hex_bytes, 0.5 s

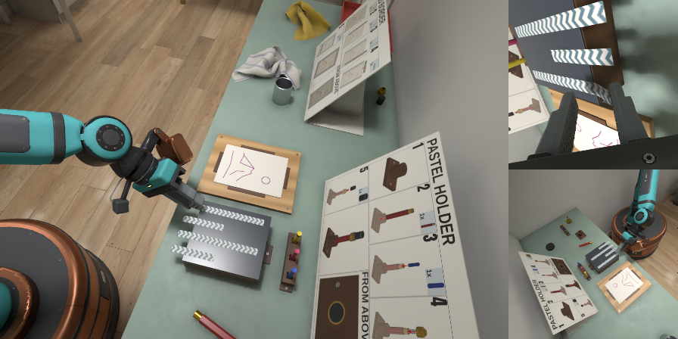R -86 592 297, 69 71 -16, -69 71 16, 32. Camera 662, 8 83 55, 100 -9 0

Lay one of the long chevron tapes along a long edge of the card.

7F77F97F5800800800FF0
